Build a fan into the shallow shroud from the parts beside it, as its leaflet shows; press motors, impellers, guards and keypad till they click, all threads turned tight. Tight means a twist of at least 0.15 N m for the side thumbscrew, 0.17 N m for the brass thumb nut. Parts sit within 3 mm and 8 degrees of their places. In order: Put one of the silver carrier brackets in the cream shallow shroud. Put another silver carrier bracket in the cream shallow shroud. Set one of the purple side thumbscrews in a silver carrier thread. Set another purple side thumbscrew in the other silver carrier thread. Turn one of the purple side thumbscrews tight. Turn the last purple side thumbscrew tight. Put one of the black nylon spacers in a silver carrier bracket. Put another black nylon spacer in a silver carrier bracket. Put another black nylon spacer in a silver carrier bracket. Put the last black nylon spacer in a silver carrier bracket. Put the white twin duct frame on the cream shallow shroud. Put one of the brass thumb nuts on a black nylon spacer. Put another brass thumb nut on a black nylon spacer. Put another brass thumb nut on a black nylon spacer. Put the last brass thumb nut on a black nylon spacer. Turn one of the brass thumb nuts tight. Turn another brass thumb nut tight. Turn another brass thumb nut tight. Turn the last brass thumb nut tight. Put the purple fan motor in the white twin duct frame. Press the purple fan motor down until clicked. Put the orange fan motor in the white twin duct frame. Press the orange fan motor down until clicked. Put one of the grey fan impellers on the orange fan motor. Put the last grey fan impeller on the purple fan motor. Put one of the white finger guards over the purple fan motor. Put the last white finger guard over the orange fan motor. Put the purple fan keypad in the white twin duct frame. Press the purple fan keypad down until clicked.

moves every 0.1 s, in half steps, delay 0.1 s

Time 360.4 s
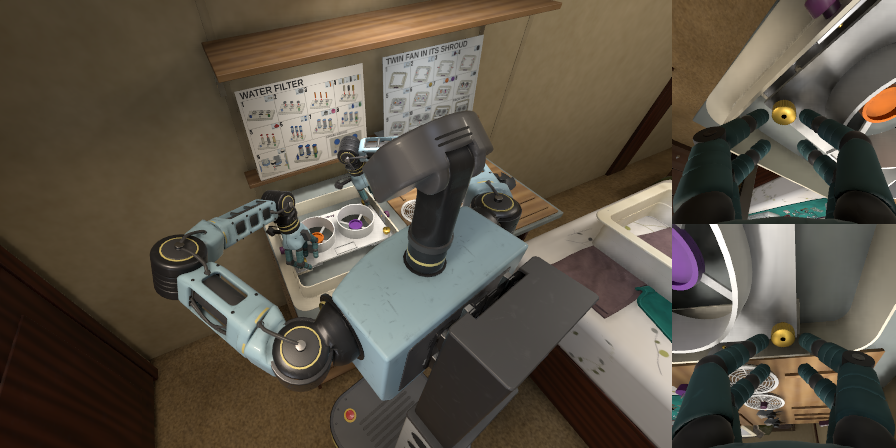C546 R518692464530595511465500594029t518478631i519523631m481523631r481477631e574631435 L466693397525597491533500594030t518523631i519477631m481478631r481523631e421617335

L501508498500490496500
R501502498500500500500t500505500i500494500m500495500r500505500 L501506498500500500500t500493500i500506500m500505500r500494500
R501500498500502500500t500502500i500498499m500498500r500502500 L501500498500502500500t500497500i500503500m500501500r500498500
R501500498500500500500t500505499i500490497m500491498r500510498e493494501 L501500498500500500500t500493497i500511497m500510497r500490497
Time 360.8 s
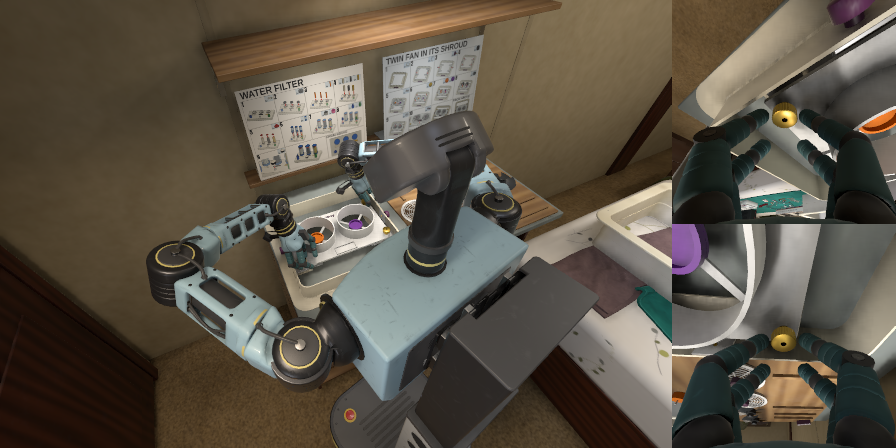C546 R518693465530594516454500589027t518479631i519522631m481522631r481478631e574631435 L466694397530595493522500597027t518521631i519478631m481478631r481522631e420619333

R501500498500500500500t500504500i500495500m500496500r500504500 Lt500499499i500505500m500504500r500495500
Rt500499501i500502501r500503501 L500498496500502500500i500499500
Rm500498501r500502501 L501498498500500500500t500501501m500501502r500498502
R501498498500498500500m500497501r500503501 L501498498i500499500m500503501r500497501
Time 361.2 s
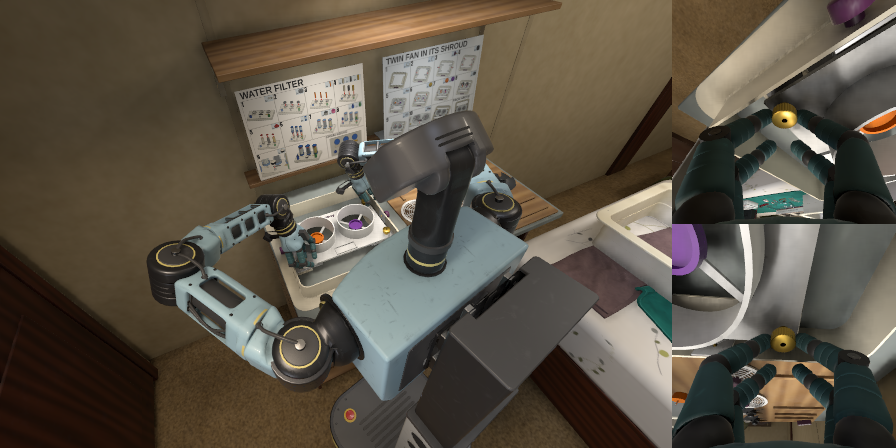C546 R518694465530594515454500589021t518481631i519518631m481517630r481484630e574630435 L466694397530595493523500597021t518519631i519482631m481484630r481515630e420619334

R502498496500500500500m500496501r500504500 L501500498501502503500m500504500
R502498496499504502500t501505498i500494498m500496498r500505498 L500500496504514506500t500493498i500511497m500508497r500491496
R503498495499518502500t501512496i500484494m500487494r500513494 L500502491507542517500t500487495i500520492m500516492r500483491
R503500495500532504500t500505500i500495500m500499500r500501500 L500502487511572523500t500483493i500525489m500521489r500478488
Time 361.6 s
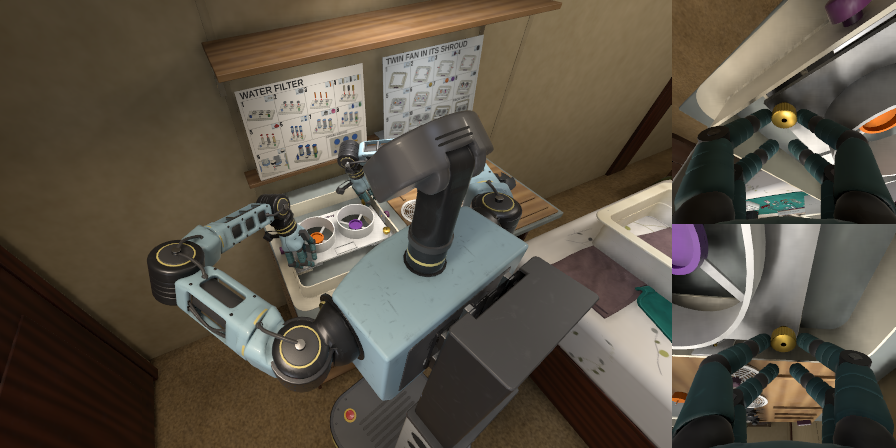C546 R518694465530594515454500589023t518481631i519519631m481513631r481487631e574630435 L466694397528596493525500597021t518519631i519482631m481488630r481511631e420619334

R504500493498552508500t500503499i500493498m500495499r500504499 L498502486512594524500m500516491r500484491e520484526
R505500491498568513500t500509497i500484494m500489496r500510496 L497500485512598517500m500515492e515488519
R504500488497582514500t500515493i500476489m500481490r500518490 L495500488506576510500r500486493
R503500486500590513500i500477490 L497498492503548504500i500524489
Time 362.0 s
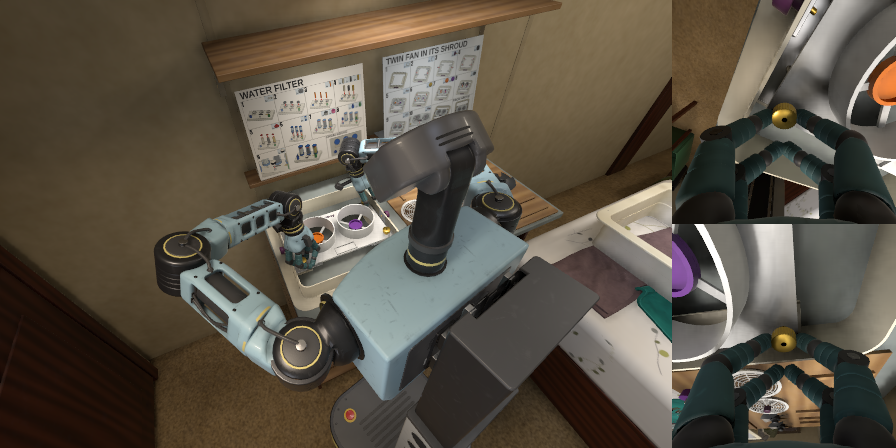C546 R518694464529596506478500598019t518482631i519518631m481506629r481494629e574631435 L465695395512599489566500575017t519517630i519484631m481494628r481505627e423616337

R498498486499596502500t500516494i500477490m500483491r500517491
R496496487496596489500 L499498497500510500500
R492496489491592478500
R491494491486584475500
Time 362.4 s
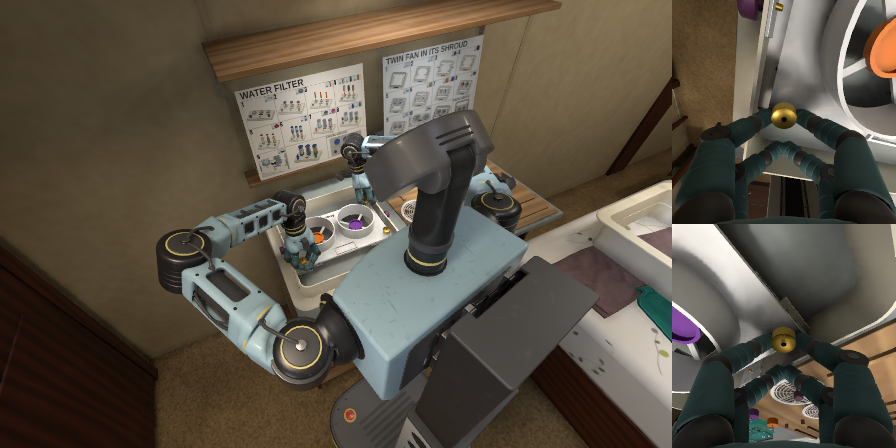C546 R518694461526596491532501595018t518483630i519517630m481505628r481494628e574633435 L465695394508599488580501560018t519517630i519483631m481494628r481505628e424616338

R492496494487570478500
R495496497488556483500
R497498496494536490500
R499498497496522496500
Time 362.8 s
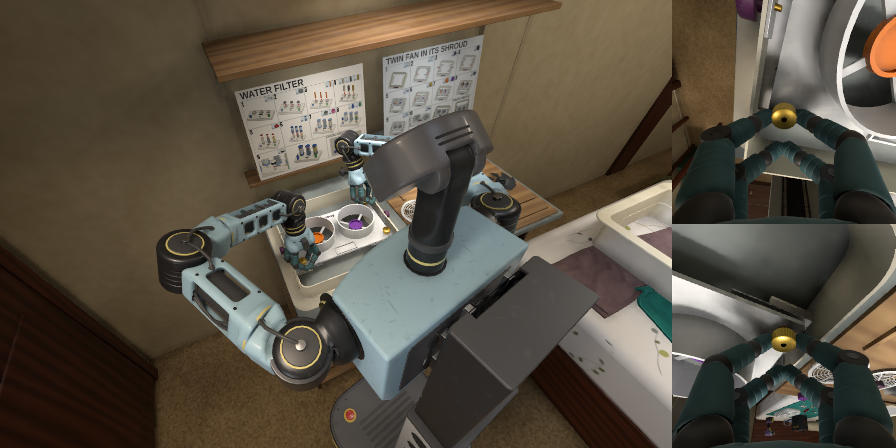C546 R517693460530591471569500572018t518483631i519517630m481505629r481494628e565634434 L465695394508599488580501560018t519517630i519483631m481494628r481505628e424616338

hold
hold
R501498498
hold
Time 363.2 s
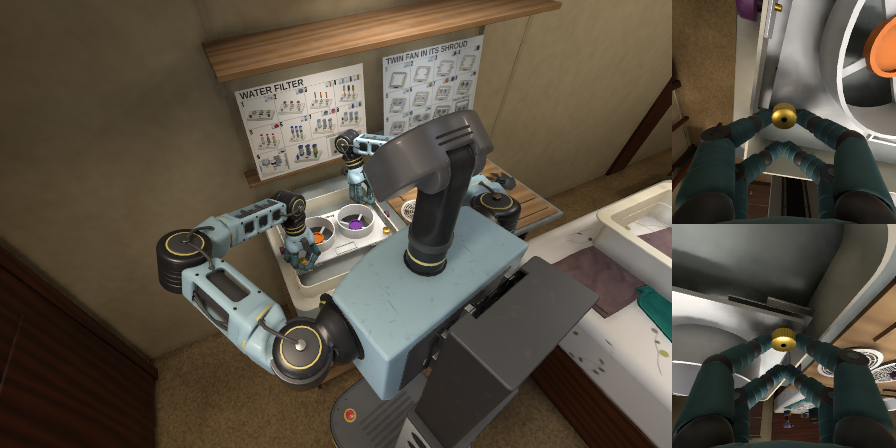C546 R517693460529590467575500566018t518483631i519517630m481505629r481494628e563635434 L465695394508599488580501560018t519517630i519483631m481494628r481505628e424616338

hold
R499498497498518499500t501523489i500466481m500474482r500527482 L497498496498518499500t499478489i501535479m500524484r500476483
R497498496497536496500t501529484i500459473m500467474r500533474 L496498496496536498500t499472485i501542471m500531476r500469476
R497498496499550497500i500459472m500467473r500534473 L494496495493548496500i501542470m500532476r500469475
R496496496501554498500t501529484m500466473 L493496496489552495500m500532475
R497498496502556501500 L492496498486554493500i501542469
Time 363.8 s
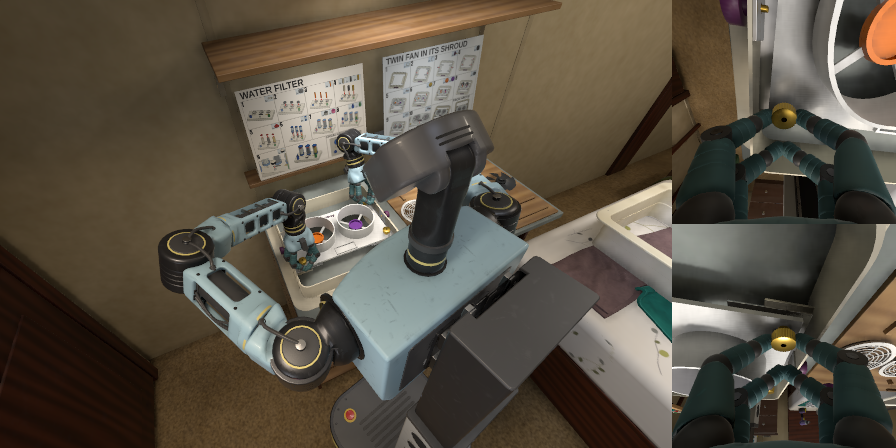C546 R516693460525589461585500553017t518484630i519516630m481505628r481495628e563635434 L464695394507599485588501547017t519516630i519484631m481494628r481504627e424617339

R497498496502552501500 L492496498485552495500
R497498496502538501500 L495496497490538497500
hold
L499498497
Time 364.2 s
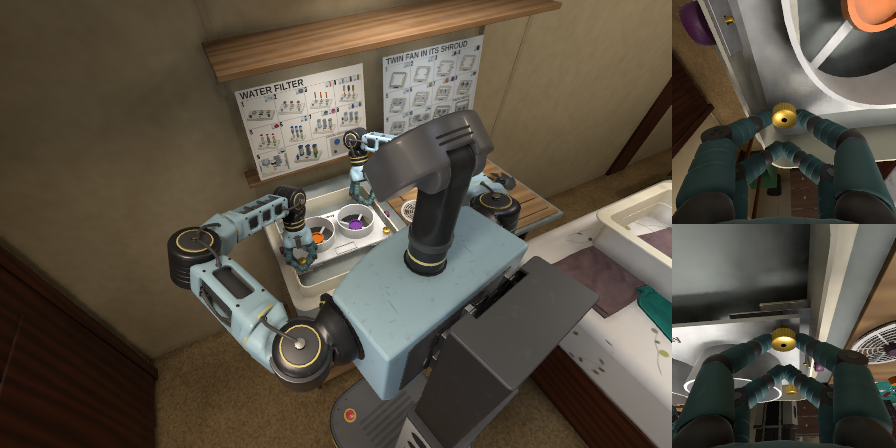C546 R515693459512589457596500527017t518483630i519516630m481505628r481495628e568636434 L463694394505597475598500520017t519517630i519484631m481494628r481504627e426619342

L499498497500502500500
hold
hold
R499496497500522500500 L498498499496522500500
R496496498498542499500 L496496500492538498500
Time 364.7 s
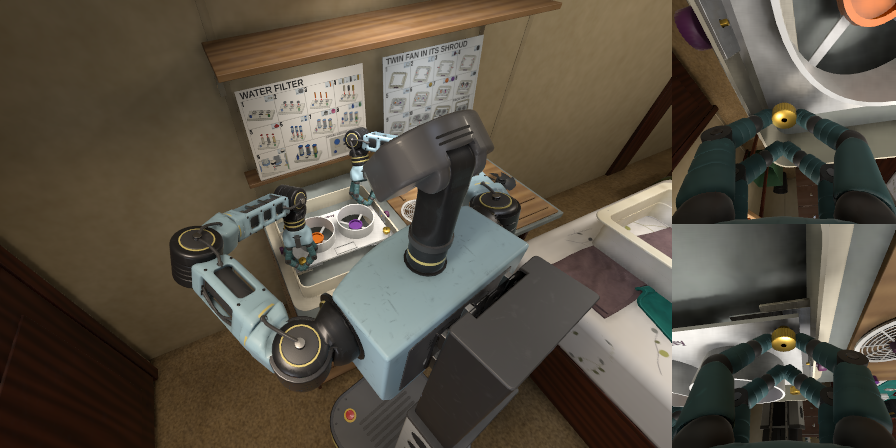C546 R515693459511589457597500524017t518483630i519516630m481505628r481495628e568636434 L463694394504597474598501517017t519516630i519484631m481494628r481504627e427619342

R496496498500558500500 L496496500492536498500
R496496498502558501500
R496496498502542501500 Lt499472485i501542469
R499496497502524501500 Li501542469
